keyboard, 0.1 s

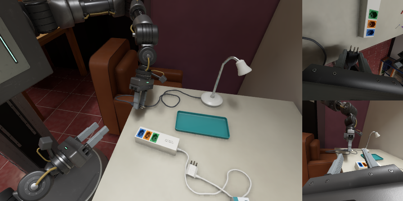R -178 419 325, 60 -8 80, 71 -42 -57, 58. L -60 480 496, -18 88 -43, -51 -46 -73, 34. Camera 569, -1 67 74, 100 2 0

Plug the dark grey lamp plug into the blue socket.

L> a1 r3 s2 k1 q3 j2 x10
